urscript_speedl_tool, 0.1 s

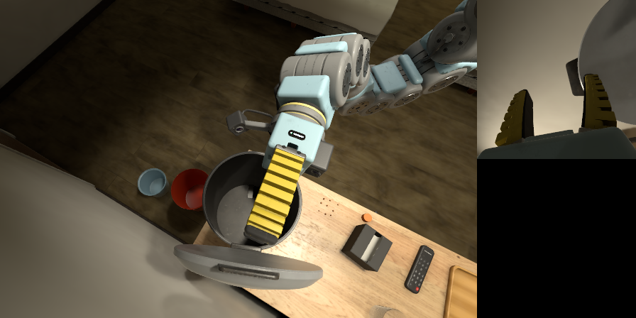R 19 262 13, -39 3 -92, 1 100 3, 80. Base. Camera 905, 0 93 37, 100 1 0

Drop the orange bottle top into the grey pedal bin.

speedl(in_tool([-0.032, 0.059, -0.178, -0.08, -0.09, -0.18]), a=5)
rq_move(83)
set_base([0.000, 0.000, 0.00])
